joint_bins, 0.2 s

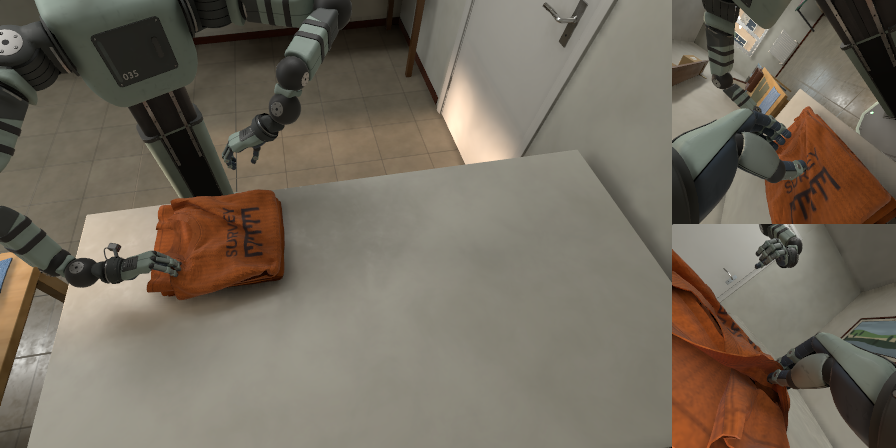R joints 68 45 32 75 -66 -27 -95, 449 -169 867, 29 65 -71, 29 64 71, 0, tips 13 32 106, 19 43 106, 5 43 107, -10 38 102. L joints 91 53 83 115 51 -33 -132, 354 103 1011, -7 -15 -99, 39 90 -17, 35, tips 13 -15 104, 18 -63 105, 3 -63 105, -10 -63 102. Torso joints 824. Base. Camera 1021 -36 1701, -46 28 -84, 54 84 -2

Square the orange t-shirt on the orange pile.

144 134 117 148 135 137 121 0 130 138 118 128 122 123 129 125 126 128 128 128 128 128 128 128 128 128 128 111 128 128 128 128 128 128 128 128 128 128 128 128 128 128 128 128
